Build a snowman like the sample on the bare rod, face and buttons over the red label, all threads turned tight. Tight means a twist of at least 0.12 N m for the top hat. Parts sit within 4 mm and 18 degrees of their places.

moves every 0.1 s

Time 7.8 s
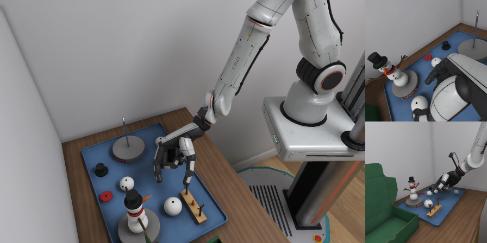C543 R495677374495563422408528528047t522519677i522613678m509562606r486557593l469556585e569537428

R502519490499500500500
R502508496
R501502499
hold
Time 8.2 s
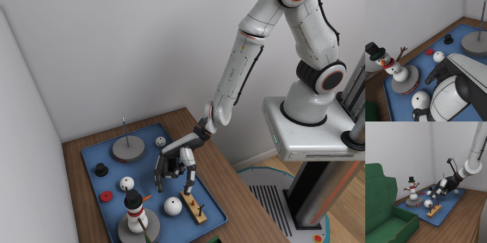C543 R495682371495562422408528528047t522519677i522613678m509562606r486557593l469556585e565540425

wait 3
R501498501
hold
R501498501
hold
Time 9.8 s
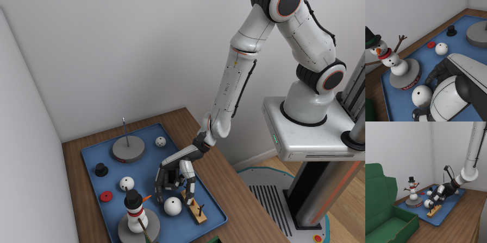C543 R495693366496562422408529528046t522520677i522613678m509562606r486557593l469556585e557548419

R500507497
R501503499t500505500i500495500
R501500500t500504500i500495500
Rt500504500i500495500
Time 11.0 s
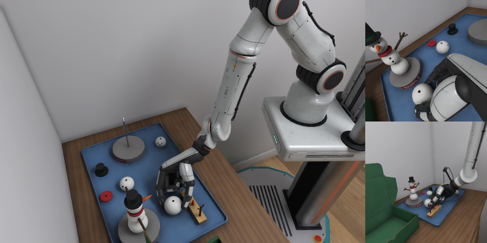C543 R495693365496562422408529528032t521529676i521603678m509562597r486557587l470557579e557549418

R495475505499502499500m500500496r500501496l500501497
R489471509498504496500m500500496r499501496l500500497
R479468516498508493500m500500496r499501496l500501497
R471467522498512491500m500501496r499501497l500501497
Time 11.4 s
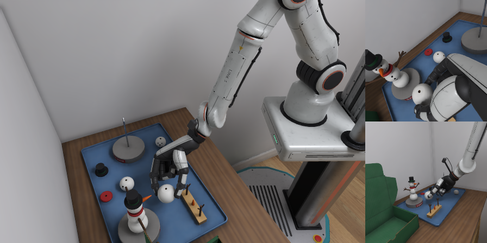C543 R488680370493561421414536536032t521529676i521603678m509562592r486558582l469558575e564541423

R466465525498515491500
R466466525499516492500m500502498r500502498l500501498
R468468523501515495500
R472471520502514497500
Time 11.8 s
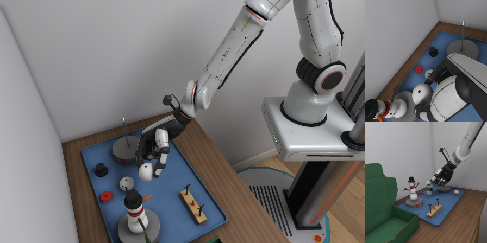C543 R473667380481561423428545553033t521529676i521603678m509564590r486560580l469560573e572535429

R474472519502514498500m500501499r499502499
R473471519503515499500
R474472519503516499500
R476473518503516501500
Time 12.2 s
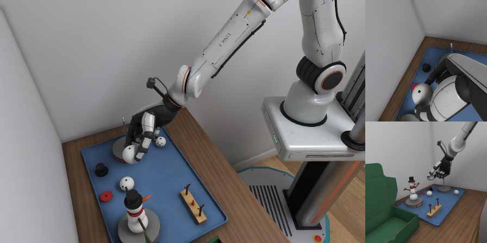C543 R461656388466564431444544570033t521529676i521603678m509565589r485561579l469560572e577532430

R480477518503515502500
R481478519503514503500
R483481523503516503500
R483482531504521505500
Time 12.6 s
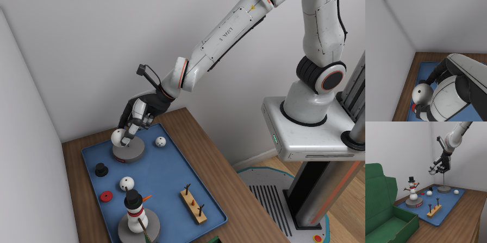C543 R452648399449566445460539583033t521529676i521603678m509565589r485561579l469560572e579531430

R486486537505523506500
R491491539506521507500
R495496533505517506500
R498499523503512505500
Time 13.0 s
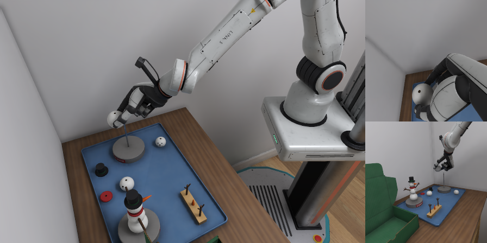C543 R447644415430563466482530594033t521529676i521603678m509565589r485561579l469560572e578532429

R500500513502507503500
R501501505
R501500501501501500500
hold
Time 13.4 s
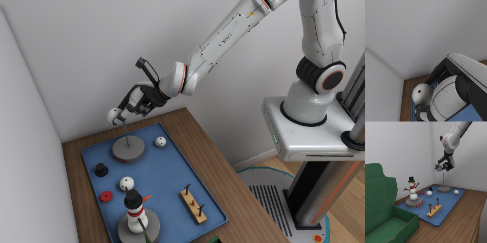C543 R447644418428563470485528595033t521529676i521603678m509565589r485561579l469560572e577532428

hold
R503500506
R504501514
R505502521
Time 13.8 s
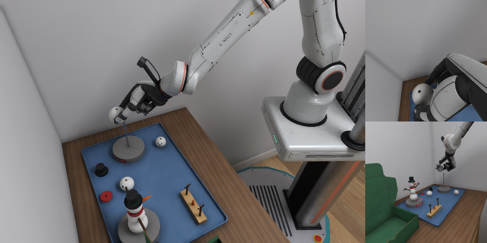C543 R447645421428563470485528595033t521529676i521603678m509565589r485561579l469560572e577532429

R506503525
R506505521
R504505512
R502506504
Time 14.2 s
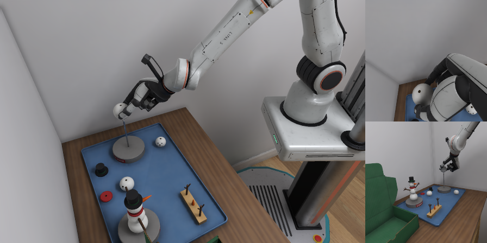C543 R449648428428563470485528595033t521529676i521603678m509565589r485561579l469560572e577532432

R501507501
R501505500
R502501500501500500500
hold
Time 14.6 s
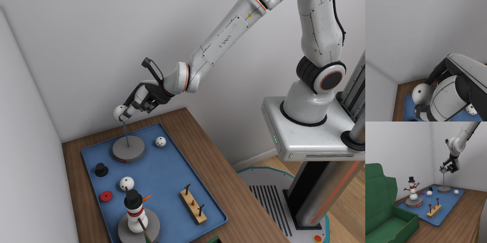C543 R449650428428563471485527595033t521529676i521603678m509565589r485561579l469560572e576532431

hold
R501500501
R501507501
R501515501
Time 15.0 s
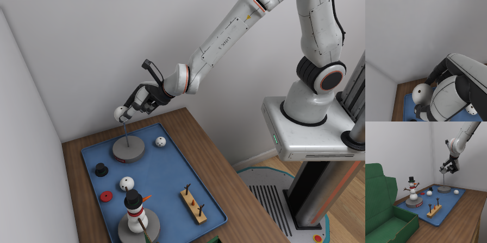C543 R449652428428563471485527595033t521529676i521603678m509565589r485561579l469560572e575533431

R501526501
R502535501
R502539500500500499500
R502539500
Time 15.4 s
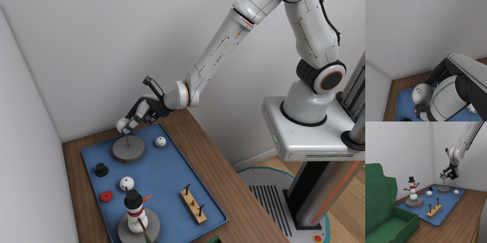C543 R449667428429564471485527595033t522529676i521603678m509565589r485561579l469560572e566539429

R502540501500500499500
R502540501
R502534501
R502527501500501499500
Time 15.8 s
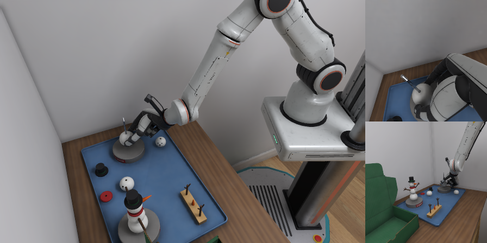C543 R449684428429564471486527595033t522529676i521603678m509565589r485561579l469560572e555548427

R502517501
R502511500500500500500t500514498i502486498
Rt500505499i501495499
Rt500499500i500501500
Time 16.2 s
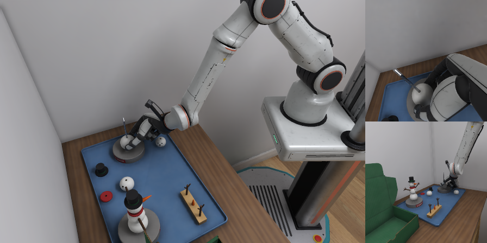C543 R449688428429564471486527595034t522529676i522604678m509565589r485561579l469560572e552551426

R501500501t499499500
Rt499498500i499502500
Rt500498500i500502500
Rt500495500i500506500m500499503r500499502l500499502
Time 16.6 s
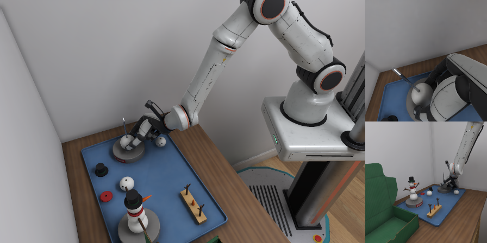C543 R449688428429565471486527595038t522526676i521606678m509565589r485561579l469560572e552551426

Rt500494500i500506500m500499508l500500504
Ri500505500m500499508r500497508l500498505
Rt500498500i500504500m500500509r500498505l502497508
Ri500504500m500499508r501496506
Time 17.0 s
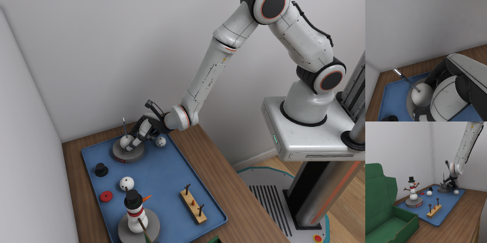C543 R449688428429565471486527595045t522521676i522611678m509563599r486558587l469557580e552551426

Rm500499507r501498505l501500503
Rm500499504l500500503
Ri499503500r500500503
Rm500500501r499501502
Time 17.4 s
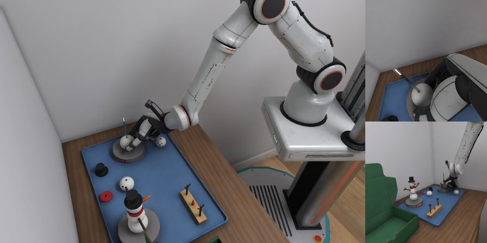C543 R449688428429565471486527595045t521521676i522612678m509562605r486556592l469556584e552551426

Rr499501502l501499501
hold
R502498501r500501501
R504493503
R506486505
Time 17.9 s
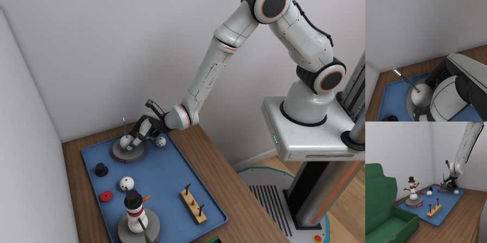C543 R450687429429565471486527595046t521521676i521614678m509562605r486557593l470555585e553550426

R510478506i500499500
R514473503501499500500t500504500i501497500
R521475491503496501500i501495500
R525481475505493502500t500503500i500498500
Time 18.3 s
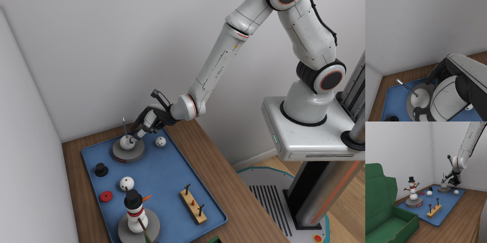C543 R456677429430565471484525595042t522523677i522611678m509562605r486557593l470555585e562542428

R525489461507490504500t500508499i500493499m500500497r500500498l500500498
R521496451508489505500t500501500i500499500m500499500r500500501l501500500
R513504446508488506500t500507499i500492499m500500498r500500498l500500499
R504512445508487506500t500496501i500502501m500500502r500500501l500500501
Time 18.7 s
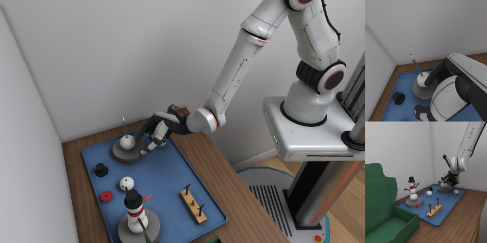C543 R465674409430564468468512594035t522528676i522607677m509561604r486557593l470555584e566541418

R495517451507488505500
R491518460505491505500
R492515472503493504500t500498500
R495510482502495502500
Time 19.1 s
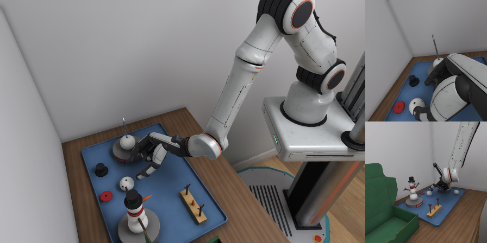C543 R461682391431563464455501589040t522524677i522609678m509562606r486557593l470555584e559551407

R498504492
R500500498
hold
hold
R499502499500503501500
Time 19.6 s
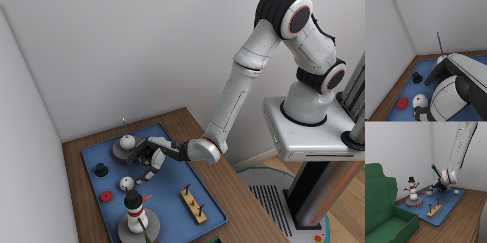C543 R461683389431563463453500588040t521524677i522609678m509562606r486557593l470556584e559552406

R498506497500506501500
R496512494500511500500
R494516492500514500500
R492519493500511501500
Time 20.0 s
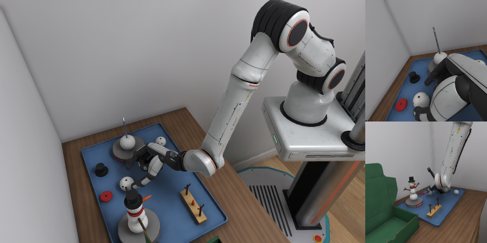C543 R458688387426562474466500594040t521524677i522609678m509562606r486557593l470556584e556559399

R492519495500506501500t500504500i500497500
R493515498t500506500i500494500
R495510499t500506500
R498504500t500505500i500494500
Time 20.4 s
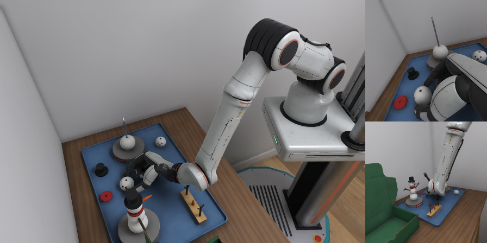C543 R454695386424562478472499596033t521529677i522604678m509562606r486557593l470556584e553568395

Rt500505500i500494500
Rt500505500i500494500
R501499501t500500499i499498500
Rt500506499i500493499m500500498r500500499l501500499
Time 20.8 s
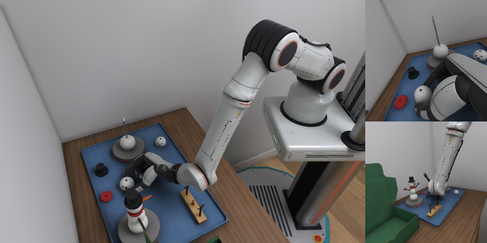C543 R454695385425562478471499596028t521532677i522601679m509562606r486557593l470556584e553568395

Rt501512498i501487497m500499495r500500496l501500496
Rt501517497i502483496
Rm500500495r500500496l501501496
R501498501t501518496i502483496m500500495r500500496l501501496
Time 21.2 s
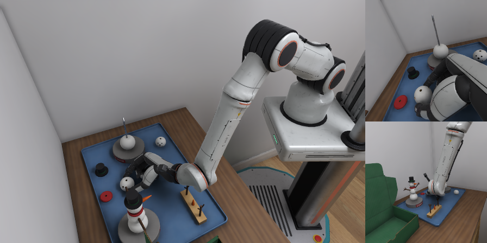C543 R454695385425562478471499596026t521533677i522599678m509561601r486557590l470556581e553568395

R501491501r500501496
R501482501m500500496r500501496l500501497
R499473504499498500500m500500496r500501496l500501497
R497466509498496501500
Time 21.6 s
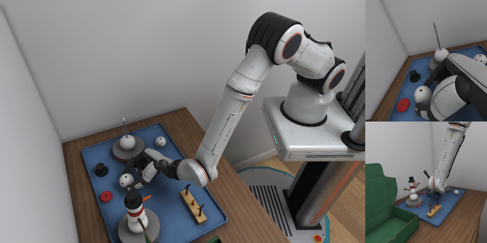C543 R454689386425562476470500595026t521533677i522599678m509561594r486557584l470557576e555562398

R494457518496493502500m500501496r499501497l500501497
R492451524495489503500
R491447528494488504500m500501497r499502498l500501498
R491447528494488505500m500502498r500502498
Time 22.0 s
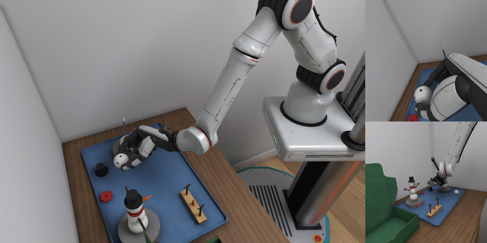C543 R451669394427556462457505590026t521533677i522599678m509562590r486558581l469559573e561546413

R490446529496488505500
R489448530497489504500r500502499l500501499
R487454532499489504500
R486463536501490503500
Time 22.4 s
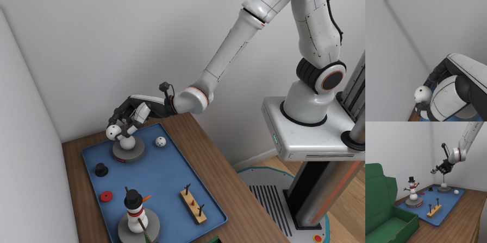C543 R446647405431550447442506581027t521533677i522599678m509564589r486561580l469560572e571535429

R483475542503491500500
R482487545505492498500
R482500546507493497500
R483509543508495496500
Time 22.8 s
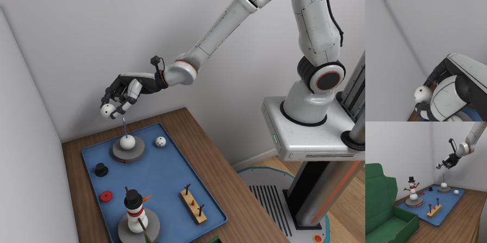C543 R438641424440555442432502573027t521533677i522599678m509564589r486561580l469560572e572534440

R487510532506497496500
R492507520504498498500
R496502509
R499500503501501500500
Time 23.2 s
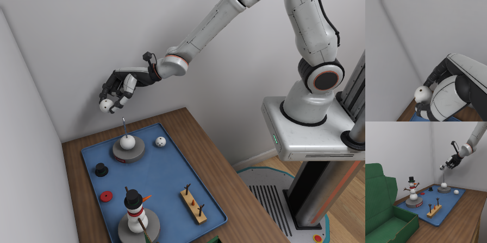C543 R434645434445561443429501570027t521533677i522599678m509564589r486561580l469560572e568537444

R501499500
hold
hold
hold
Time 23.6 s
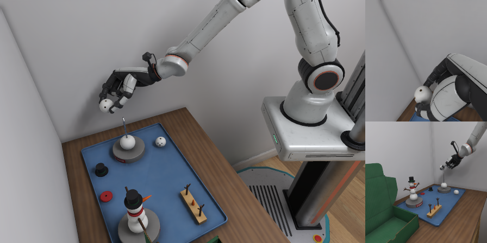C543 R434645434444562444430500571027t521533677i522599678m509564589r486561580l469560572e568537444

R501499499
hold
R501499499
hold
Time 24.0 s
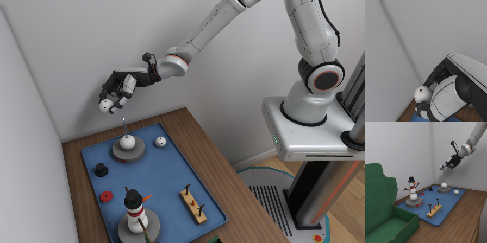C543 R434645433444562444430500571027t521533677i522599678m509564589r486561580l469560572e568537443

hold
hold
R504499500500501500500
R506499499500503500500
R510499496500506500500
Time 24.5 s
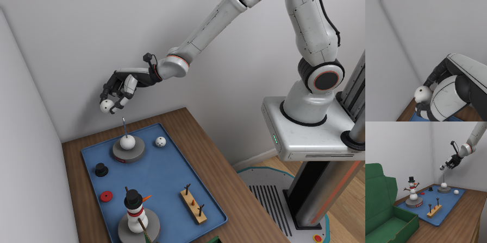C543 R435645433443562445431500572027t521533677i522599678m509564589r486561580l469560572e569536443

R513500495500508500500
R516501493500509500500
R517501493500511500500
R519502492500512500500
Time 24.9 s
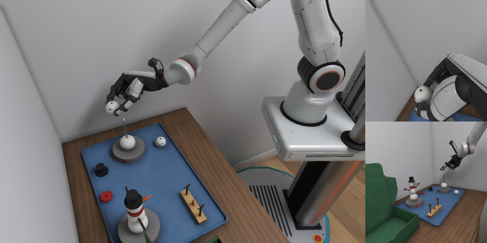C543 R441646431436562454442500581027t521533677i522599678m509564589r486561580l469560572e573534439

R519502492500512500500
R517502494500511500500
R514502495500508500500
R509504497500505500500
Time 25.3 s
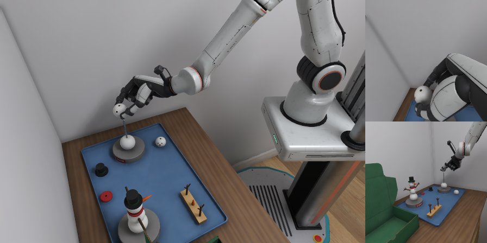C543 R448647429430562465455500590027t521533677i522599678m509564589r486561580l469560572e576532434

R505506498500503500500
R503507500
R501506500
R501504500
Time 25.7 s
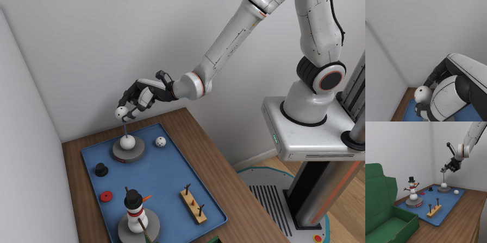C543 R449650429429562467458500591027t521533677i522599678m509564589r486561580l469560572e574533433

hold
hold
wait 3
R501498502
hold
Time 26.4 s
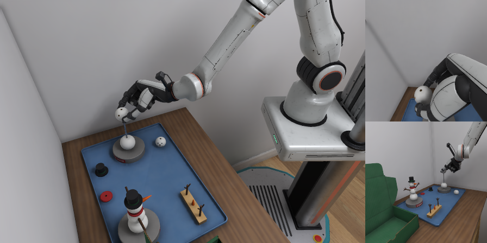C543 R449650429429562467458500591027t521533677i522599678m509564589r486561580l469560572e574533433

hold
hold
R501509501
R501520501
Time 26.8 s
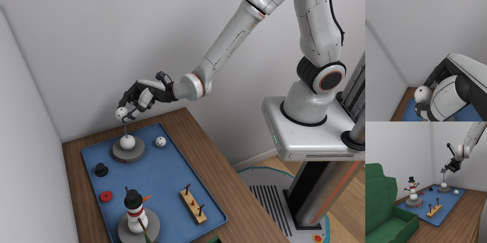C543 R449652429429562467458500591027t521533677i522599678m509564589r486561580l469560572e572534433

R501532501
R501540501
R502541501500500500500
R502535501
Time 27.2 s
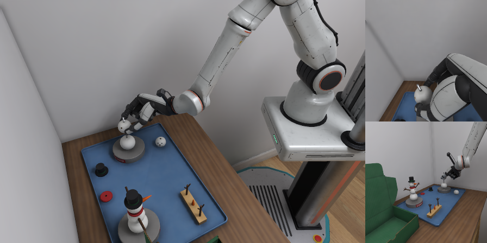C543 R449668429429562467458500591027t521533677i522599678m509564589r486561580l469560572e561542431

R501522501
R501513500t501513497i502487497
R501505501t500504499i500496499
R502501501t500499500i500501500
